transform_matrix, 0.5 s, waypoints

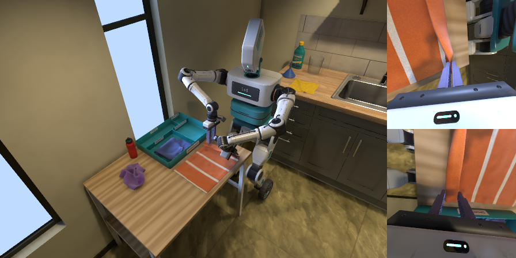R 400 -93 64, 10 0 -99, 99 -1 10, 39. L 405 113 46, -57 0 -82, -82 0 57, 5. Base. Camera 1356 675 1132, -56 -55 -62, -65 75 -7
right matrix: 0.006 0.995 0.104 0.400 1.000 -0.006 0.001 -0.093 0.001 0.104 -0.995 0.064; gripper: 0.039
left matrix: -0.001 -0.825 -0.565 0.405 -1.000 0.003 -0.002 0.113 0.004 0.565 -0.825 0.046; gripper: 0.005
base: 0.000 0.000 0.000

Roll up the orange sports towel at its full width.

right matrix: 0.006 0.995 0.103 0.400 1.000 -0.006 0.001 -0.093 0.002 0.103 -0.995 0.064
left matrix: 0.000 -0.732 -0.682 0.410 -1.000 0.002 -0.002 0.114 0.002 0.682 -0.732 0.046; gripper: 0.000
